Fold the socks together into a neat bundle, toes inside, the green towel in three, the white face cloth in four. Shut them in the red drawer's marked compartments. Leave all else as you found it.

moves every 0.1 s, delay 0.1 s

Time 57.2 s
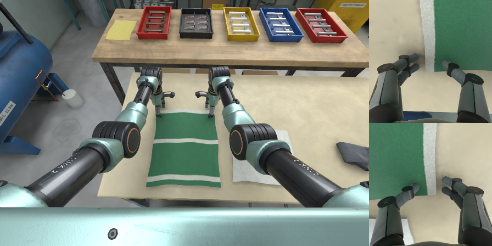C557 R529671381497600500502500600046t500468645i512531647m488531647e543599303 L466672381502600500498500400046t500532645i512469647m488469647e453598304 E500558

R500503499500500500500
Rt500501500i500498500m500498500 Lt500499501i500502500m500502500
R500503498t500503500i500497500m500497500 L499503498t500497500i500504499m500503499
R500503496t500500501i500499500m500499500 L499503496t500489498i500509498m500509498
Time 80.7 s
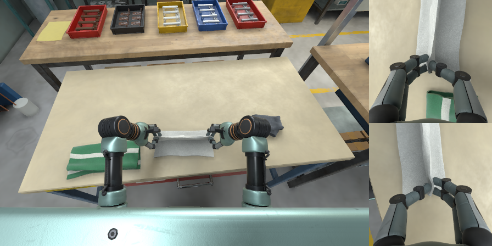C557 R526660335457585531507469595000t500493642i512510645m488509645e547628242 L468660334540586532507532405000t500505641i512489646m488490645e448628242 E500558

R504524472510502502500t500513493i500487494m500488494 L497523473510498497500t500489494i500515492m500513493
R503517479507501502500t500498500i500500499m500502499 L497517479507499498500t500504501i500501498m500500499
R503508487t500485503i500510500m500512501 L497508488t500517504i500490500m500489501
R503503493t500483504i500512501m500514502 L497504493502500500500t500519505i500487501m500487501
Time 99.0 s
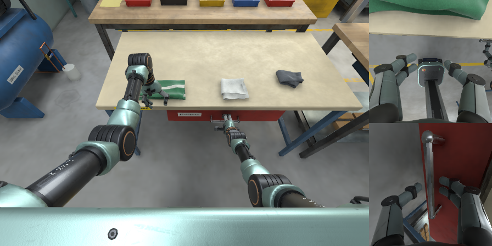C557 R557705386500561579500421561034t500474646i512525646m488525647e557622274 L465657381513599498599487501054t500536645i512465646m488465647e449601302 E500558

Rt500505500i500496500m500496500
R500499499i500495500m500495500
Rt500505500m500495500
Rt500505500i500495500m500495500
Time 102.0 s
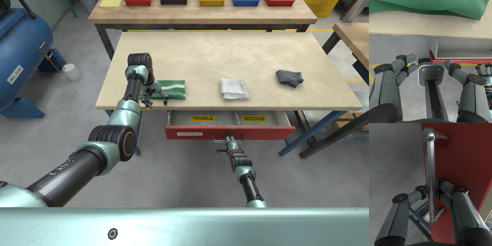C557 R556707351500566575500425566000t500496643i512504644m488504644e556629237 L464657380513599498599487501054t500536645i512465646m488465647e449601301 E500558

R500493444498500500500
R500493443498500500500
R500493443498500500500
R500494442498500500500
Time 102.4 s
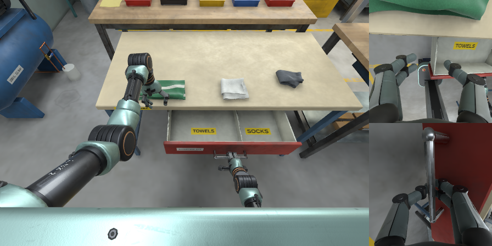C557 R556707329500570572500428570000t500495643i512503644m488503644e557625218 L465657381513599498599487501054t500536645i512465646m488465647e449601302 E500558

R500494442498500500500
R500494443498500500500t500522486
R500494446498500500500
R500494452498500500500
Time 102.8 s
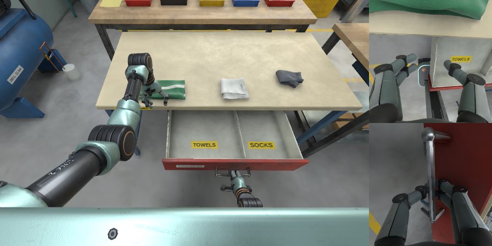C557 R556707306500572569500431572000t500495643i512503644m488503644e557617201 L465657381513599498599487501054t500536645i512465646m488465647e449600302 E500558

R500494463
R500494472499500500500
R500494484
hold
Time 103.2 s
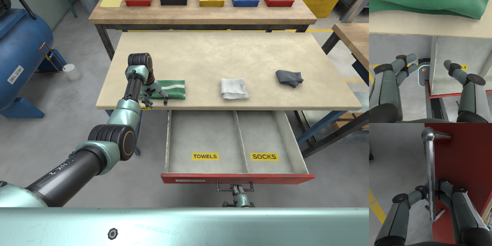C557 R556707291500574567500433574000t500496643i512503644m488503644e556611192 L465657381513599498599487501054t500536645i512465646m488465647e449600303 E500558

hold
hold
R500499499
hold
R500497499500500500500t500521487i500485492m500485492
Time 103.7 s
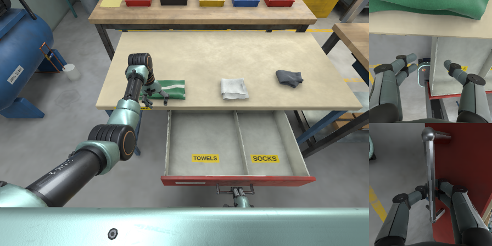C557 R556707289500574567500433574000t500497642i512503644m488503644e556610191 L465657381513599498599487501054t500536645i512465646m488465647e449600303 E500558

hold
R500499499
hold
hold
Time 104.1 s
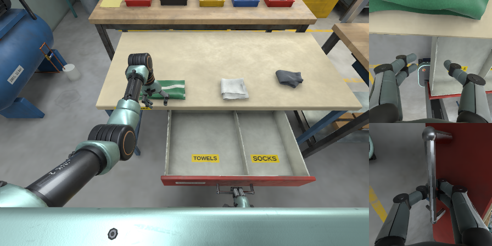C557 R556708290500574567500433574000t500498642i512502643m488502643e557610192 L465657381513599498599487501054t500536645i512465646m488465647e449600303 E500558

Rt500520487
Ri500487493m500486493
R500496499t500506496i500496498m500496498
R500492499t500493503i500506503m500506503
R500491499t500488503i500511503m500511503
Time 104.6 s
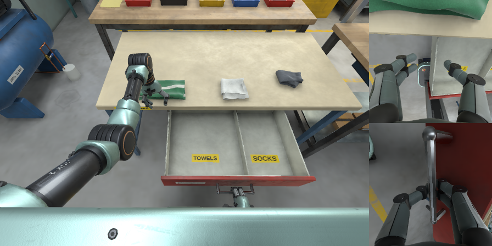C557 R557707290500575567500433575000t500496643i512503644m488503644e557610192 L465657381513599498599487501054t500536645i512465646m488465647e449600303 E500558

Rt500485501i500515502m500515502
Rt500480499i500519501m500519501
Rt500484500
Rt500492500
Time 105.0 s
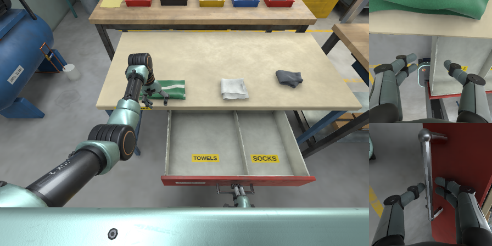C557 R557706290500574567500433574027t500476645i512520646m488520646e557610191 L465657381513599498599487501054t500536645i512465646m488465647e449600303 E500558

Rt500500501
hold
Ri500499500m500499500
Rt500501500i500499500m500499500
hold
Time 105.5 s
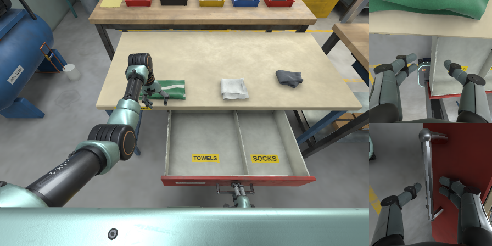C557 R557706290500574567500433574035t500473646i512525646m488525647e557610191 L465657381513599498599487501054t500536645i512465646m488465647e449600303 E500558

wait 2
R500495496
R500488490
R500480483
R500473480499499500500
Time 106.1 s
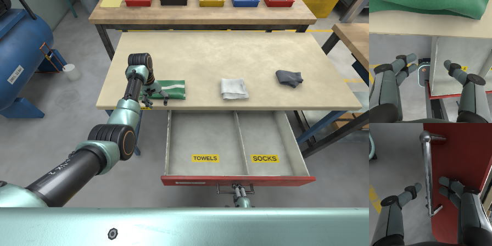C557 R557703287500575567500433575034t500474645i512525646m488525647e557608189 L465657381513599498599487501054t500536645i512465646m488465647e449600303 E500558

R500464485497499500500
R500454495495500501500 L500499499
R499446505493501502500
R498443513491502503500
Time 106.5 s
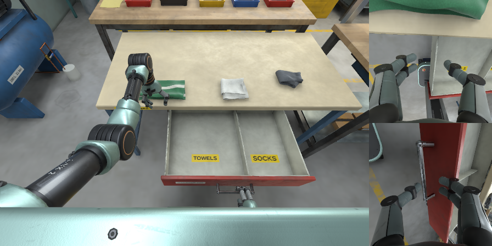C557 R557687283499578562501438578034t500474645i512525646m488525647e557599180 L465657381513599498599487501054t500536645i512465646m488465647e449600303 E500558

R495449527489506507500t500492500i500509500m500509500
R490461544488513513500t500490500i500510500m500510500 L500498499500500501500
R486475555488519516500t500492500m500509500 L500498500
R484484560487522517500 L500498500501500501500
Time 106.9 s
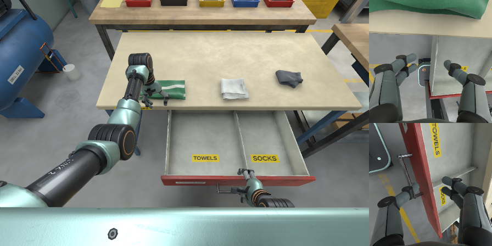C557 R554668296495586550518451586049t500466646i512532647m488532647e557604185 L465656381513599498599487501054t500536645i512465646m488465647e449600303 E500558

R484489560486524517500i500502500 L500498500501500501500
R484490560486525516500 L500498499500500502500
R483489562486526514500 L501498499500500502500
R483490563485526512500 L501498499
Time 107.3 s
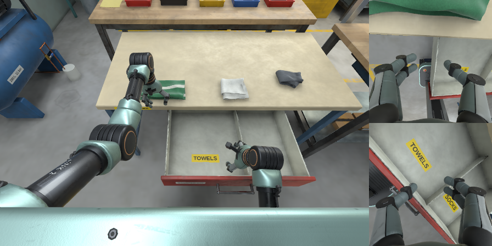C557 R547664320489593535556476580054t500464646i512535646m488535647e550624217 L465656381511599499599489501054t500536645i512465646m488465647e450600303 E500558

R482489566485527511500 L500498499501500501500
R483489565484527510500 L499498500
R482488565485528508500 L500498499500500502500
R483488562486527505500
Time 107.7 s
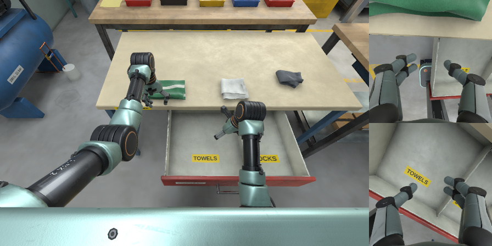C557 R540661347485597518584503555054t500464646i512535646m488535647e547627255 L465656381509600500600491500054t500536645i512465646m488465647e451600302 E500558

R484489558487526502500 L501498499500500501500
R486490552489524499500 L500497499501500501500
R487492546491522498500
R488493540492518499500 L500498498500500501500
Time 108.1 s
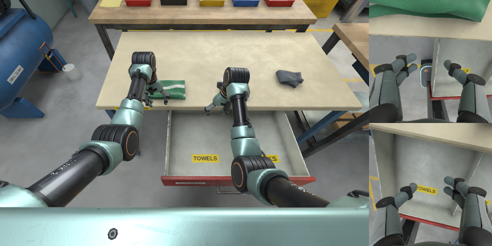C557 R533657370488599505597511520054t500464646i512535646m488535647e545615285 L465655381507600500600493500054t500536645i512465646m488465647e452600302 E500558

R491494532494515499500 L500498498500500501500
R495496521496510499500 L500498499
R497497509499505500500
R499498501
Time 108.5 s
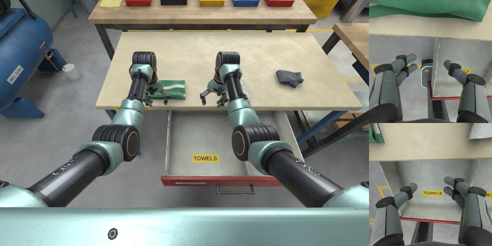C557 R530655382490599498599510501054t500464646i512535646m488535647e544600302 L465655381506600500600494500054t500536645i512465646m488465647e452600301 E500558

hold
hold
hold
hold
R501499498 L500499498
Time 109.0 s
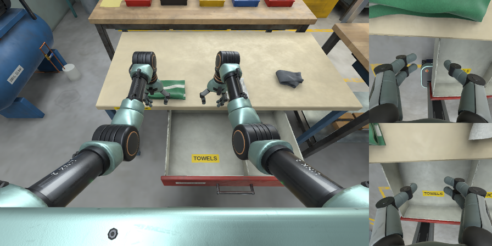C557 R530655382489599499599511500054t500464646i512535646m488535647e544600303 L465655381506600500600494500054t500536645i512465646m488465647e452600302 E500558

hold
hold
hold
hold
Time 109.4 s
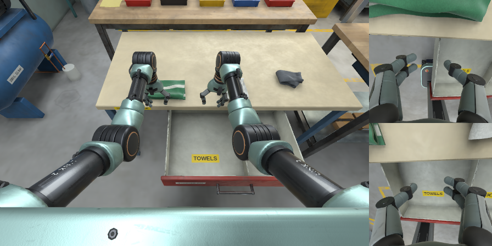C557 R530655382489599499599511500054t500464646i512535646m488535647e545600303 L465655381506600500600494500054t500536645i512465646m488465647e452600302 E500558

B502502499
L500498499 B507509498
B516520497
B524531495
B531539493
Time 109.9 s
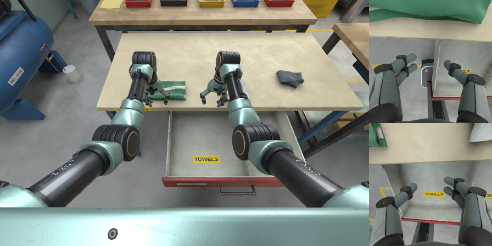C557 R529655382489599499599511500054t500464646i512535646m488535647e543600304 L464654382506600500600494500054t500536645i512465646m488465647e450600303 E500558

B537546492
B540549491
B542552490
B540550491
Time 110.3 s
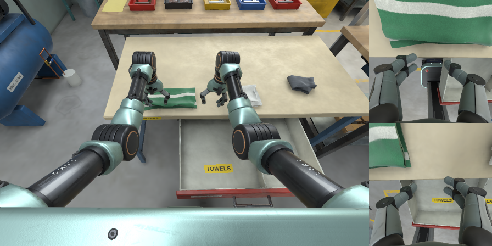C557 R530655382489599499599511500054t500464646i512535646m488535647e544600303 L465655382506600500600494500054t500536645i512465646m488465647e452600302 E500558

B538547492
B534542492
B528534493
B520525496
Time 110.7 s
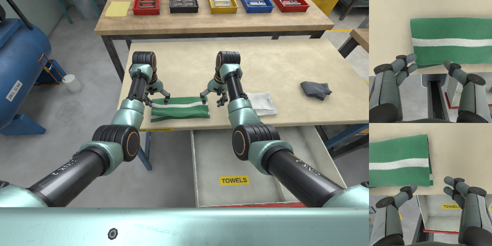C557 R530655382490599499599510500054t500464646i512535646m488535647e545600302 L465655381507600500600493500054t500536645i512465646m488465647e453600301 E500558

B511514498
hold
hold
hold
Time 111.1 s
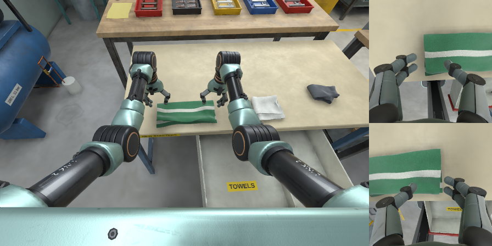C558 R531655381490599499599510500054t500464646i512535646m488535647e546600301 L466655380507600500600493500054t500536645i512465646m488465647e454600300 E500558

hold
hold
hold
hold
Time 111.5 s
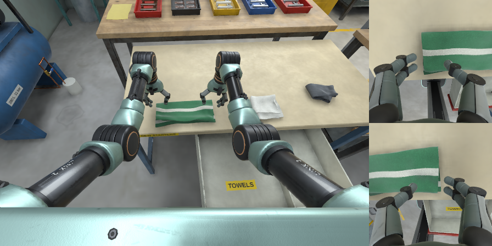C557 R530655382489599499599511500054t500464646i512535646m488535647e544600303 L465655381506600500600494500054t500536645i512465646m488465647e452600302 E500558

hold
hold
hold
R500500499 L500500499
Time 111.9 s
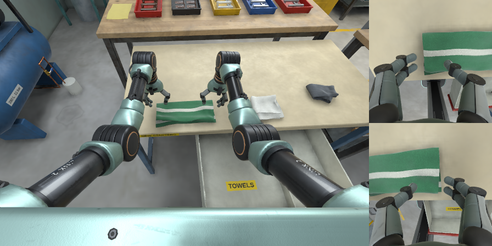C557 R530655382489599499599511500054t500464646i512535646m488535647e545600303 L465655381506600500600494500054t500536645i512465646m488465647e452600302 E500558

R500509499500499499500 L500510496500499500500
R500521498501498498500 L500521493499497500500
R500528498501497498500 L500530490498497500500
R501530498501496497500 L500530491499497500500
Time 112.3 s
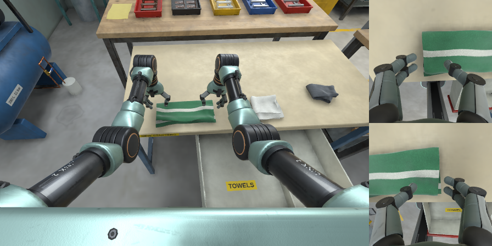C557 R530659382491600499600509502054t500464646i512535646m488535647e545600302 L465659380506600499600494502054t500536645i512465646m488465647e452601301 E500558

R501524498 L500525492499497500500
R500517498501498499500 L500517494
R500509499 L500509496
R500505498 L500505497
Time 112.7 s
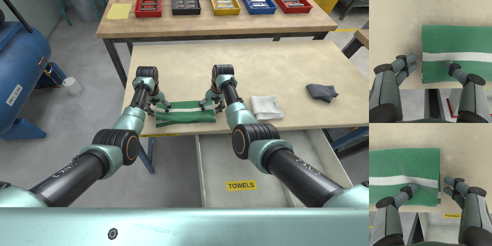C557 R530670381493600500600507506054t500464646i512535646m488535647e544599303 L465670377506600498600494506054t500536645i512465646m488465647e452602300 E500558

R500503498500500499500 L500503498
Rt500499500 L500503498
L500503498499500501500
Rt500502500i500497500m500497500 Lt500498500i500503500m500503500
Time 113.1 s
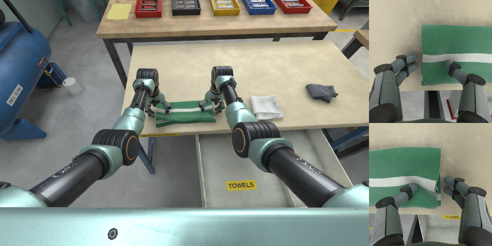C557 R530671382494600500600506506054t500464645i512535646m488535647e544598304 L465671378507600498600493506054t500536645i512465646m488465647e451603300 E500558

R499503498t500505500i500496500m500496500 L501503498t500495500i500504500m500504500
R498503497t500502500i500498500m500498500 L502503498t500498500i500502500m500502500
R497503497t500503500i500497500m500497500 L503503498m500501500
R497503498t500513498i500489498m500489498 L503503498t500492499i500507499m500507499
